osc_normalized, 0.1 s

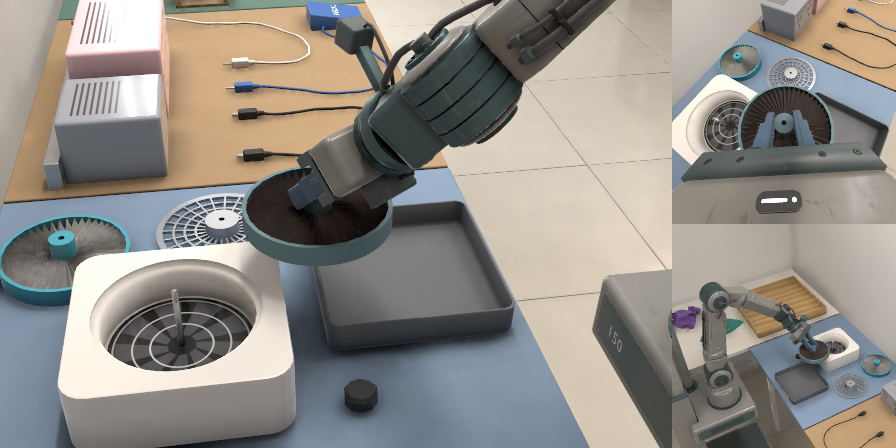R 502 -88 957, 42 -57 -71, -81 -59 -1, 25. Camera 582 591 1392, -12 -81 -57, -99 15 0

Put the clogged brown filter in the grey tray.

[-0.120, -0.049, -0.009, 0.004, 0.005, -0.102, 1.00]
